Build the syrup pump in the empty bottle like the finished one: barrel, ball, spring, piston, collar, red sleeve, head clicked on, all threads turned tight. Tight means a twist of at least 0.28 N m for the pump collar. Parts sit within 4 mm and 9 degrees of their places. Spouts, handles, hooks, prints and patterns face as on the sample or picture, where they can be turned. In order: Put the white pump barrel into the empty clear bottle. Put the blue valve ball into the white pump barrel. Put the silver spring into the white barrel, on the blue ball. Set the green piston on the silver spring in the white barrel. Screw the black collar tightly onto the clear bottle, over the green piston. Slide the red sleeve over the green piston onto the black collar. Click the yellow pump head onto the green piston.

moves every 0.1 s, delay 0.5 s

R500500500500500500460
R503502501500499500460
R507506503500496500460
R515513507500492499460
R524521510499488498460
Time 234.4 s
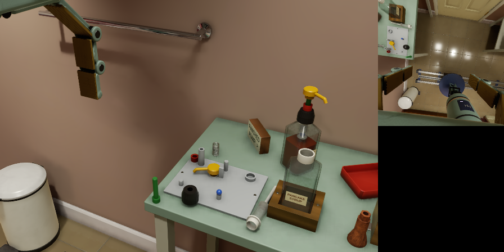C531 R450563356500600500456500410176e359403349

R533528513499483497460
R539532516499480497460
R541533517500479496460
R542534517500479495460
R542534516501479495460
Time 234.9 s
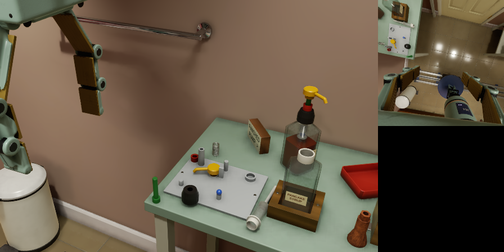C531 R456568358501600500467500406126e367406351

R542534517501479495471
R542534517501479495500
R541534518502479495500
R542534517502479494500
R542534517502478494500
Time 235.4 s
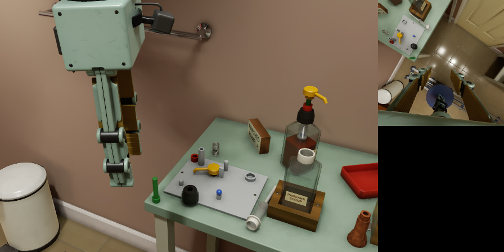C531 R478586367505600500505500400054e391418356

R542534518503479495500
R542534517503479495500
R542534516503479495500
R541533517503479495500
R540532516504480495500
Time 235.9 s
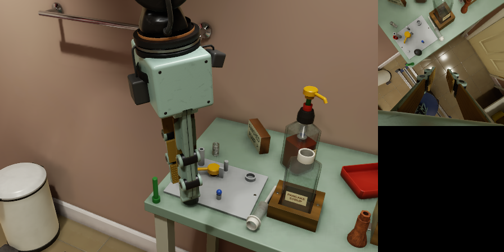C531 R500604376509600504543500410039e413433361

R538531515504481495500
R531524512503484496500
R522517510502489496500
R513510506502494497500
R507505503502497497500
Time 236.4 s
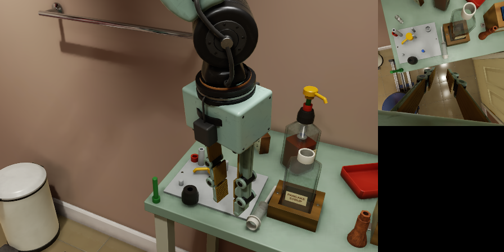C531 R522623385509599512574501433039e433453363

R504502501501498498500
R502500501
hold
hold
R500500500
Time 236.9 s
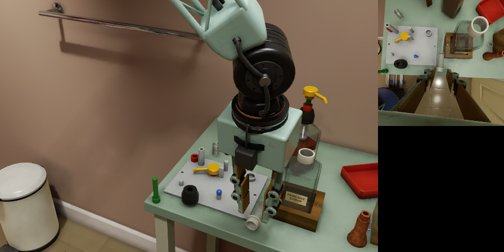C531 R532631390509598517586501448039e442465364

hold
hold
hold
R496504498
R493510497
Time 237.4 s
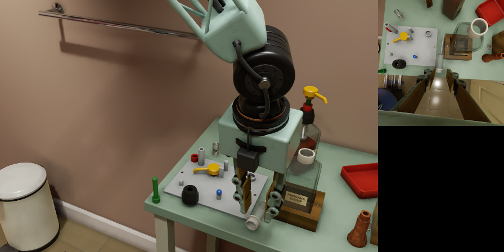C531 R533632390510598517586500449039e442465364

R493519497
R494526498
R497523499
R499514500
R500506500
R500503500
hold
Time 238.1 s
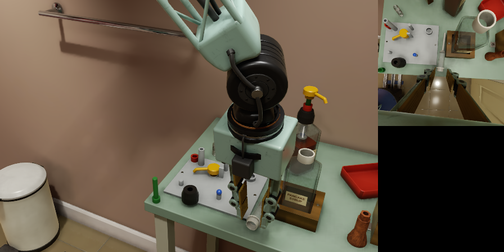C531 R530637389510598517586500449039e444468364

hold
R500500500500500500481
hold
hold
hold
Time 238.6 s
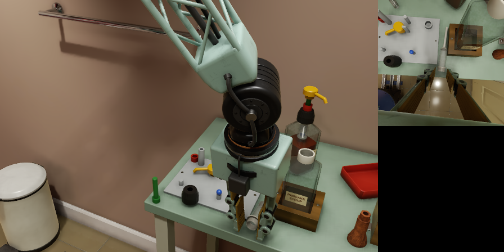C531 R530643389510598517586500449039e445470364

hold
hold
R500500500500500500494
hold
hold
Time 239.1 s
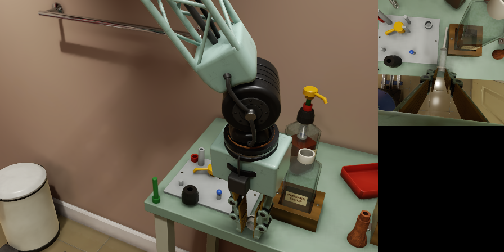C531 R530643389510598517586500449024e445470364

R500494500
R500486500
R501475500495497499500
R502468501490493498500
R503464504485490498500
R505464505481488498500
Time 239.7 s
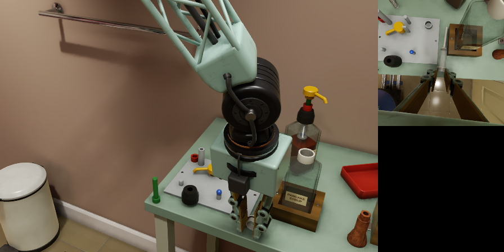C531 R530643389510598517586500449024e445470364

R509464506478487497500
R511464507477486496500
R513463508477486496500
R513463509477486496500
R513463510477486495500
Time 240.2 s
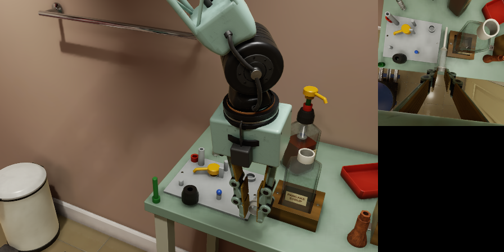C531 R531628390512599505591491460024e437460371

R513464510477487495500
R513464510477487495500
R514464511477486496500
R514464511478486495500
R513464510478486495500
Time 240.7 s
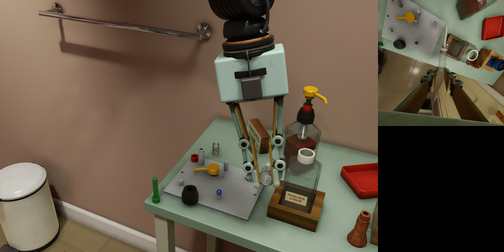C531 R536609393521594472597476491024e430457388

R513464510477486495500
R513464511477486495500
R513464511477486495500
R513464511478486495500
R514464512478485495500
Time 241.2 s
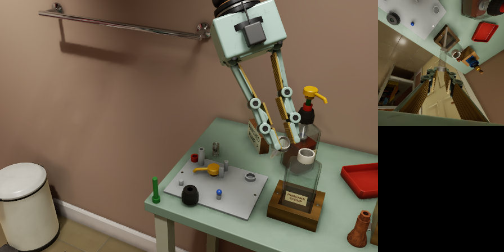C531 R543589399537576447593473525024e424457402

R515467512478486495500
R515477512480487496500
R514490512483489496500
R509501509488492496500
R504506505492494497500
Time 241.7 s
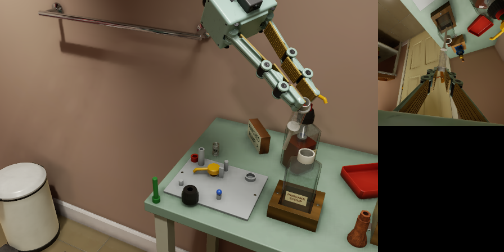C531 R550570404557550435580483557024e420458411

R501506501
R500503499498499500500
R500501499
hold
hold
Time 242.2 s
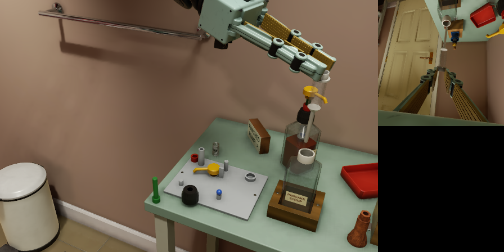C531 R556563409572528436567498574024e421462416

hold
hold
R500504500
R499509500
R499517500
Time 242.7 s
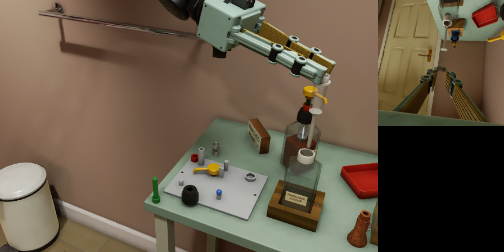C531 R556564409573526437566500575024e421463416

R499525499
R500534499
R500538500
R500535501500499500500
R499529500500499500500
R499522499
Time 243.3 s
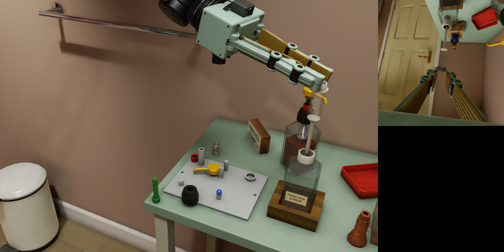C531 R556571409573526436566500575024e423466418

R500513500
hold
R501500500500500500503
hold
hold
